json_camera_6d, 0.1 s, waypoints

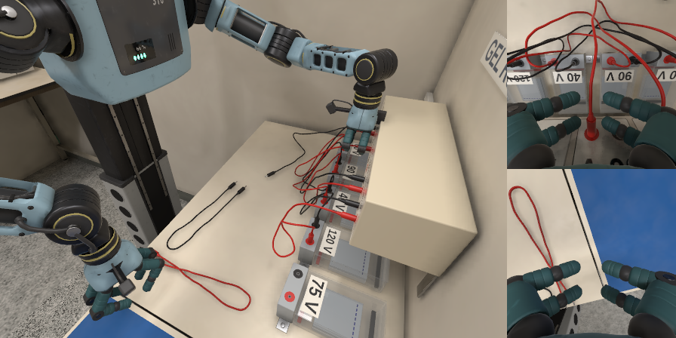R -228 243 488, 14 81 57, -69 49 -53, 23, tips 19 -20 109, 19 20 109, -19 20 109, -19 -20 109. L 275 -49 682, 4 79 61, 47 -56 69, 25, tips 19 20 109, 19 -21 109, -19 -21 109, -19 21 109. Base. Camera 580, -2 -78 -63
{"right": {"position": [-0.228, 0.243, 0.488], "rotation": [0.707, 0.318, -0.631, -0.693, 0.492, -0.528], "gripper": 0.023, "thumb": [0.019, -0.020, 0.109], "index": [0.019, 0.020, 0.109], "middle": [-0.019, 0.020, 0.109], "ring": [-0.019, -0.020, 0.109]}, "left": {"position": [0.275, -0.049, 0.682], "rotation": [-0.883, -0.256, 0.394, 0.468, -0.558, 0.685], "gripper": 0.025, "thumb": [0.019, 0.020, 0.109], "index": [0.019, -0.021, 0.109], "middle": [-0.019, -0.021, 0.109], "ring": [-0.019, 0.021, 0.109]}, "base": [0.000, 0.000, 0.000]}

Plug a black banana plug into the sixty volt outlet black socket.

{"right": {"position": [-0.226, 0.243, 0.488], "rotation": [0.710, 0.313, -0.631, -0.689, 0.496, -0.529], "gripper": 0.024, "thumb": [0.019, -0.021, 0.108], "index": [0.019, 0.020, 0.109], "middle": [-0.019, 0.020, 0.109], "ring": [-0.019, -0.020, 0.109]}, "left": {"position": [0.274, -0.049, 0.682], "rotation": [-0.883, -0.257, 0.393, 0.468, -0.558, 0.685], "gripper": 0.025, "thumb": [0.019, 0.020, 0.109], "index": [0.019, -0.021, 0.109], "middle": [-0.019, -0.021, 0.109], "ring": [-0.019, 0.021, 0.109]}, "base": [0.000, 0.000, 0.000]}
